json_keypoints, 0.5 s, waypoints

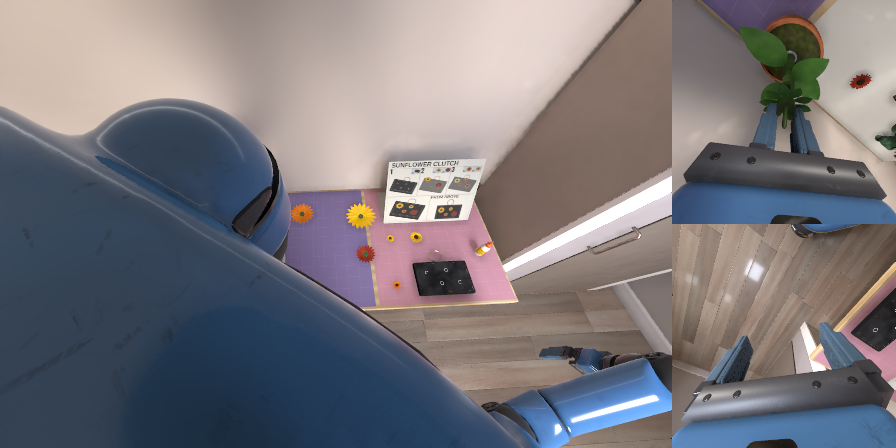R 489 -415 236, 0 0 -100, 0 100 0, 94. L 192 864 218, 6 42 -91, -99 14 0, 23. Base. Head 45 60. Camera 78 48 954, 35 35 -87, 71 -71 0
{"right": {"points": [488.6, -415.4, 355.7, 488.5, -472.4, 235.7, 488.5, -358.4, 235.6]}, "left": {"points": [184.4, 813.8, 326.9, 170.3, 866.8, 218.0, 212.7, 861.0, 218.1]}, "base": [0.0, 0.0, 0.000], "head": [0.787, 1.046]}

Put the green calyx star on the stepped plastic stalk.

{"right": {"points": [488.6, -415.8, 355.5, 488.6, -472.8, 235.4, 488.6, -358.8, 235.5]}, "left": {"points": [183.8, 813.1, 324.1, 163.0, 867.1, 215.3, 218.9, 859.4, 215.4]}, "base": [0.1, -0.1, 0.000]}
